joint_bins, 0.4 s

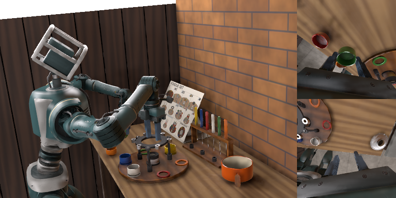R joints 122 77 -98 121 -72 106 -155, 338 -337 277, -1 -1 -100, 35 -94 1, 46. L joints 91 64 -102 114 -79 81 -96, 364 253 96, -21 -15 -97, 59 -81 0, 57. Torso joints 380. Base. Camera -104 -1618 803, 31 91 -27, 94 -34 -8

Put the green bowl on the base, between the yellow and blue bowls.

128 128 128 128 128 128 128 107 126 69 132 103 131 118 167 109 128 128 128 128
